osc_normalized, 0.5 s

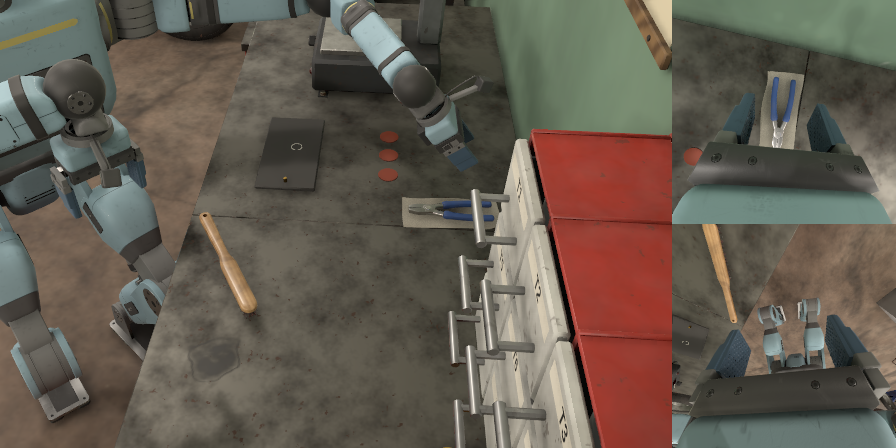R 555 -32 291, 0 0 -100, 0 -100 0, 94. L 729 596 157, 43 45 -78, 72 -69 0, 66. Camera 1359 -278 951, -55 48 -69, 65 76 1

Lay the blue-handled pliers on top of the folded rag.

[0.000, 0.000, 0.000, 0.000, 0.000, 0.000, -1.00, 0.001, 0.002, 0.016, 0.000, 0.000, 0.000, -0.40]
